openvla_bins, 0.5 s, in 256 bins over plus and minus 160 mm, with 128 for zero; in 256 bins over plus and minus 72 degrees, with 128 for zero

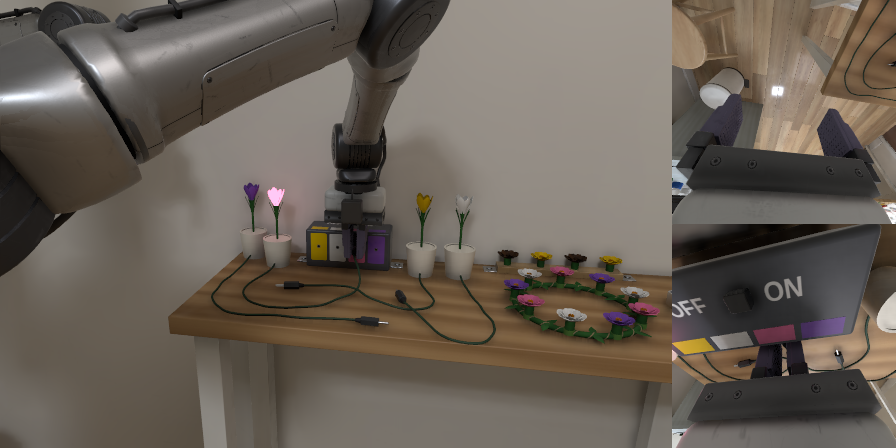R 32 42 803, 0 96 28, 98 5 -18, 10. L -357 -99 705, 0 96 28, 98 5 -17, 94. Base. Camera 310, 0 -96 -28

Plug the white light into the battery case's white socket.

128 128 128 128 128 128 59 128 128 128 128 128 128 255 128 128 128
